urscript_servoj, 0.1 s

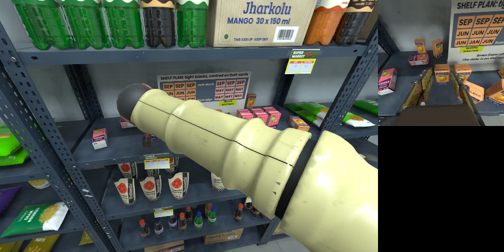R joints -34 -13 12 96 -40 45 53, 586 227 110, 81 0 -59, 0 -100 0, 50. Torso joints 38. Base. Head -10 32. Camera 61 177 401, 83 -15 -53, -17 -98 0
servoj([-0.5993, -0.2302, 0.2033, 1.6670, -0.7034, 0.7829, 0.9231])
rq_move(158)
set_torso([0.038])
set_base([0.000, 0.000, 0.0000])
set_head([-0.1744, 0.5588])

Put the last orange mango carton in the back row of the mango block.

servoj([-0.6141, -0.1789, 0.1904, 1.6042, -0.7130, 0.8153, 0.9295])
rq_move(123)
set_base([0.000, 0.000, 0.0001])
set_head([-0.1755, 0.5612])
